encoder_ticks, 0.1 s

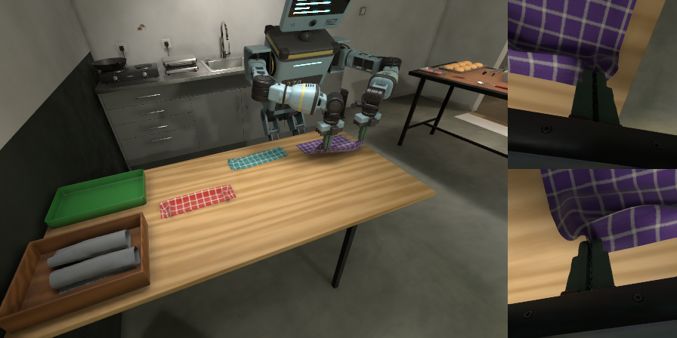R joints 112 22 -96 81 -89 84 -121, 552 -108 91, -5 -1 -100, 2 100 -1, 3. L joints 112 21 -96 80 -88 84 -122, 549 96 89, -6 -1 -100, 1 100 -1, 3. Torso joints 425. Base. Camera 1360 -748 681, -76 26 -59, 35 94 -4
3322,2302,950,2966,1034,3004,674,3,3318,2287,954,2955,1043,3002,663,3,425,0,0,2048

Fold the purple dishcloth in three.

3335,2324,958,3021,1041,3013,705,5,3331,2306,961,3006,1051,3015,693,6,425,0,0,2048
